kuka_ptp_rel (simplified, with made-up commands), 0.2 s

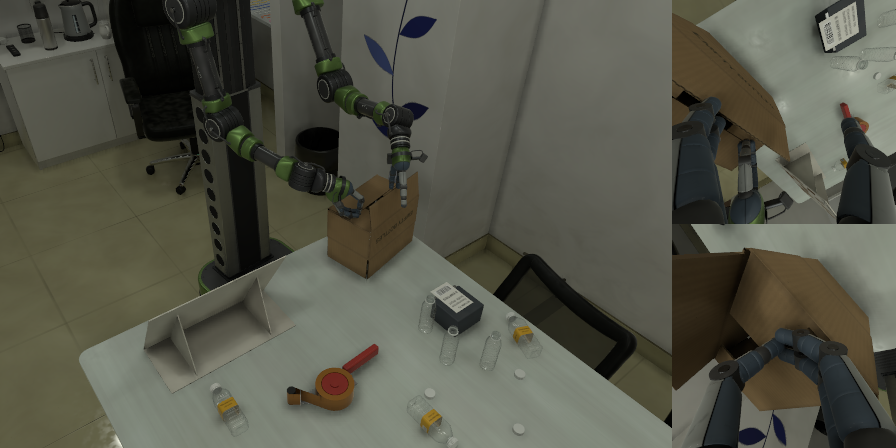R joints -9 8 77 -112 45 -76, 604 -10 974, 29 43 -86, -53 -67 -52, 0, tips 0 -8 144, 12 -1 144, -12 -1 143. L joints -9 29 73 -152 55 -36, 723 59 1082, 18 -13 -97, 76 -61 22, 126, tips 0 75 146, 12 -75 146, -12 -74 147. Torso joints 822. Base. Camera 1639 -1123 2131, -56 55 -62, 69 72 2

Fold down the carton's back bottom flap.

L: PTP_REL {A1 -0.50, A2 -2.77, A3 3.25, A4 -0.56, A5 0.20, A6 0.81}
L: SET_index({index_x 0.0, index_y 1.4, index_z 0.8})
